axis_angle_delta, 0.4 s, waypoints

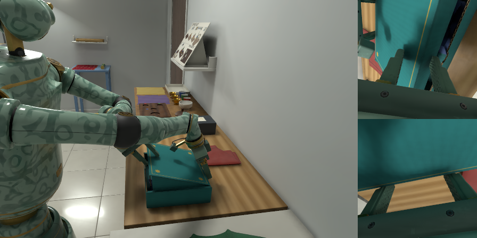R 682 1 55, 37 -1 -93, 0 100 -1, 80. L 471 9 114, 63 1 -78, -78 1 -63, 43. Base. Camera 424 -746 572, 18 91 -37, 98 -17 4

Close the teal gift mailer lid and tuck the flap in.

right position: -0.1 0.1 -0.1; rotation: 0.28 0.93 0.22 0.2
left position: 0.2 0.0 -1.0; rotation: 0.06 1.00 -0.05 2.4; gripper: 4.2
base: 0.0 0.0 0.0
